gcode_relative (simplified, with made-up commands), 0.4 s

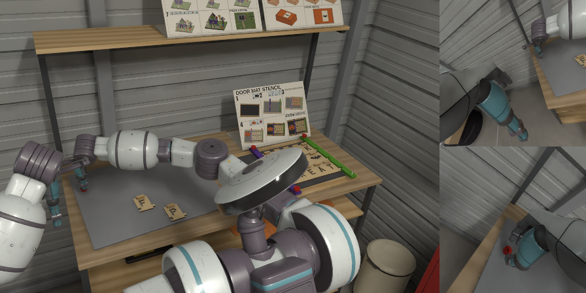R 882 344 56, -1 -1 -100, 100 1 -1, 34, tips 22 31 153, 30 85 155, 6 85 155. L 455 476 303, 0 1 -100, -97 -26 0, 119, tips 21 14 152, 30 -130 154, 6 -130 154. Base. Camera -449 439 1021, 75 -40 -53, -44 -90 6

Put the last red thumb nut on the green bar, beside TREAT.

T1 G91 G1 X0.0 Y0.4 Z-2.6 A0.0 B0.0 C0.0 S33.6
